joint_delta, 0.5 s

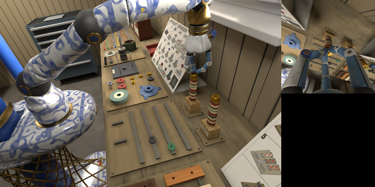R joints 21 54 34 42 -26 88 95, 665 -96 185, 0 1 -100, -7 -100 -1, 6, tips 0 -8 142, 12 3 143, -10 -6 140. Torso joints 518. Base. Camera 392 -598 532, 8 79 -61, 97 -21 -14

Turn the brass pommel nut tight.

R506497498513501496508512t500487503i507506502m491514505 B500500500
